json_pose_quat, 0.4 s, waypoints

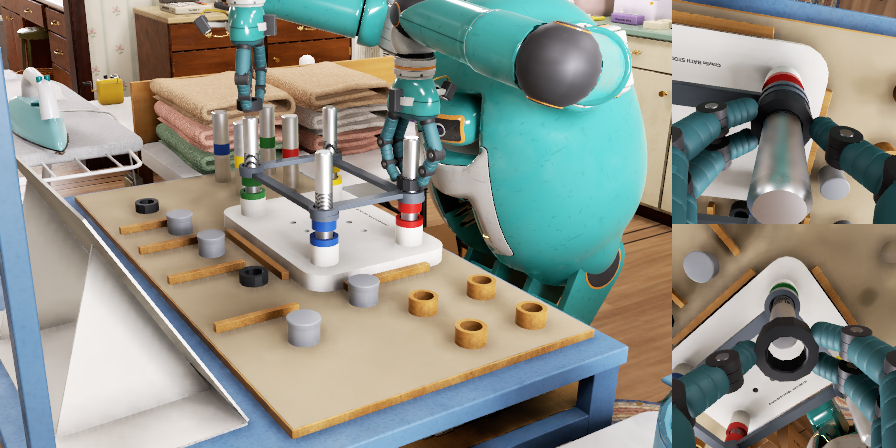R 458 -117 232, 0 0 -100, -59 -81 0, 33, tips 0 -25 145, 12 25 146, -12 25 146. L 307 126 147, 0 -1 -100, -10 99 -1, 33, tips 0 25 145, 12 -25 146, -12 -24 146. Base. Camera 1012 1100 516, -47 -81 -35, -86 51 0
{"right": {"position": [0.458, -0.117, 0.232], "rotation": [0.001, -0.952, 0.307, -0.002], "gripper": 0.033, "thumb": [0.000, -0.025, 0.145], "index": [0.012, 0.025, 0.146], "middle": [-0.012, 0.025, 0.146]}, "left": {"position": [0.307, 0.126, 0.147], "rotation": [0.002, 0.051, -0.999, 0.003], "gripper": 0.033, "thumb": [0.000, 0.025, 0.145], "index": [0.012, -0.025, 0.146], "middle": [-0.012, -0.024, 0.146]}, "base": [0.000, 0.000, 0.000]}

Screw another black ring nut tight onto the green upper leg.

{"right": {"position": [0.459, -0.115, 0.223], "rotation": [-0.004, -0.952, 0.308, 0.004], "gripper": 0.018, "thumb": [0.000, -0.009, 0.140], "index": [0.012, 0.013, 0.143], "middle": [-0.012, 0.011, 0.142]}, "left": {"position": [0.306, 0.125, 0.147], "rotation": [0.003, 0.053, -0.999, 0.003], "gripper": 0.018, "thumb": [0.000, 0.022, 0.144], "index": [0.012, -0.021, 0.145], "middle": [-0.012, -0.021, 0.145]}}
